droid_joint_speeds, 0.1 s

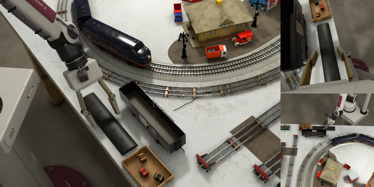R joints -20 20 134 -72 31 -50, 460 12 35, 38 -39 -84, -71 -71 0, 71. Camera 795 -628 983, -19 60 -77, 98 17 -11

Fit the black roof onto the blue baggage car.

[0.02, 0.07, 0.01, -0.13, -0.03, 0.14, 0.51]
